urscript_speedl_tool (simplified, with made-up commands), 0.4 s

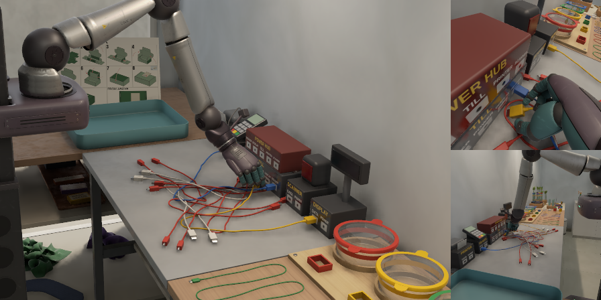R 119 771 1748, 34 91 24, 58 0 -81, 16, tips 15 25 124, 15 69 126, 6 44 74, -10 40 66, -21 39 59. Base. Camera 799, 1 36 93, 100 -4 0

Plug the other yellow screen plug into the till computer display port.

speedl(in_tool([0.008, 0.002, -0.001, 0.02, 0.00, -0.05]), a=5)
rq_move(210)
set_thumb([0.000, 0.000, 0.000])
set_index([0.000, 0.000, 0.000])
set_middle([0.000, 0.000, 0.000])
set_ring([0.000, 0.000, 0.000])
set_little([0.000, 0.000, 0.000])
set_base([0.000, 0.000, 0.000])
